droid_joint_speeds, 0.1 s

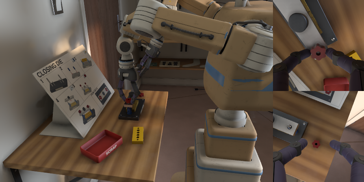R joints 122 27 -118 130 -57 -18 -102, 417 -159 915, 47 18 -87, 35 -94 0, 40, tips 0 -28 146, 0 28 146. L joints 108 -8 -114 69 -71 24 140, 431 52 868, 0 1 -100, -89 46 0, 26, tips 0 21 145, 0 -21 146. Torso joints 437. Base. Camera 211 862 1301, 20 -88 -43, -98 -20 -4

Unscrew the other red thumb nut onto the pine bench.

[-0.02, 0.00, -0.01, -0.01, 0.01, -0.01, -0.01, 0.68, 0.000, 0.000, 0.000, 0.000, 0.000, 0.000, 0.28, -0.13, -0.57, 0.13, 0.62, 0.44, -1.68, 0.76, 0.000, 0.000, 0.000, 0.000, 0.000, 0.000, 0.005, 0.000, 0.000, 0.00]
